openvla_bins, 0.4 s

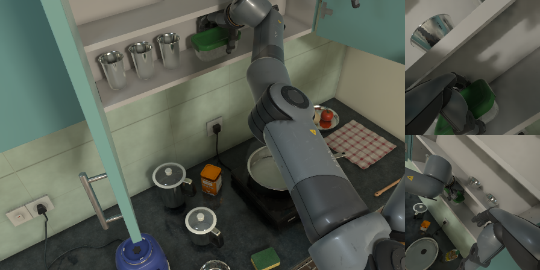R 332 -350 878, 6 73 68, -74 -43 52, 96, tips 17 -13 122, 29 106 124, 6 107 125, -18 107 121. L 56 -282 1031, -8 55 83, 54 73 -43, 78, tips 16 -5 123, 29 -104 123, 6 -96 125, -17 -99 121. Camera 1093, -6 -73 -68

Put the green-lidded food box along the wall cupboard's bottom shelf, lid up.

128 128 128 128 128 128 255 128 128 128 128 128 128 128 128 128 128 128 128 128 128 128 128 128 128 255 128 144 127 129 120 125 128 119 128 127 119 126
